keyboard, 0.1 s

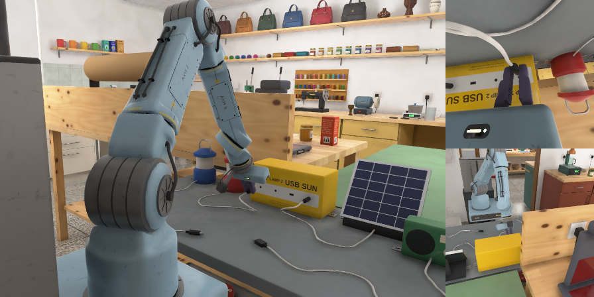R 83 315 1016, 26 87 42, -84 -1 54, 11. Base. Camera 379, 0 18 98, 100 -2 0

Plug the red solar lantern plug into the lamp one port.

> d4 f1 w4 e2 x11
